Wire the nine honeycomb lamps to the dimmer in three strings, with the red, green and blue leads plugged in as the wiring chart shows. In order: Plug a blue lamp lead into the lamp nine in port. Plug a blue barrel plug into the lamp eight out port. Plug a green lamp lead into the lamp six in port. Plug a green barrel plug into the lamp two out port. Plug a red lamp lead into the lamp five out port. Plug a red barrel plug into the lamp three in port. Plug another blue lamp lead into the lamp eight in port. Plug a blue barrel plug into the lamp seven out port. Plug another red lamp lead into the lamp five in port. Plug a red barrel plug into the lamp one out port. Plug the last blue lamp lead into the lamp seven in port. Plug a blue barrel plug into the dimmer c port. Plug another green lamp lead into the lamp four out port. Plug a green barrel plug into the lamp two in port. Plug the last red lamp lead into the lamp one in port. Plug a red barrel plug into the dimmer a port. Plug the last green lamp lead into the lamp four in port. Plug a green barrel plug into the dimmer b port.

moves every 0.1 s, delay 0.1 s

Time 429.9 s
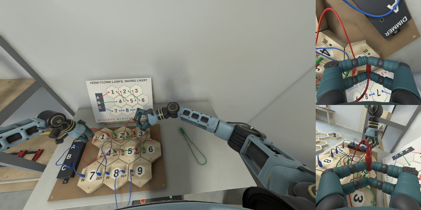C549 R466623326405527485477473594005t519490608i519511608m481505607r481495607e579595289 L399645319516597516424502565000t519504610i519494610m481491609r481509609e372560243 E495548

L501516499
R501499499 L502512499
L501509499
L501506499
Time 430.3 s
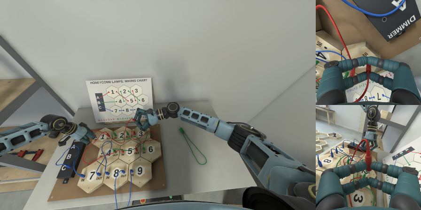C549 R466623326405527485477473594005t519490608i519511608m481505607r481495607e579595289 L399651320519596518424503565000t519504610i519494610m481491609r481509609e372561244 E495548

L501505499
L501505499
L501506499
L501508499
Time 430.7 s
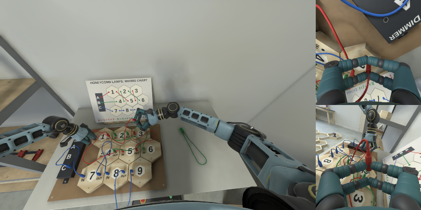C549 R466622326405527485477473594005t519490608i519511608m481505607r481495607e579595289 L399653320519596518424503565000t519504610i519494610m481491609r481509609e372562245 E495548

L501510499
L501512499
L501513499
L501513499r500493497
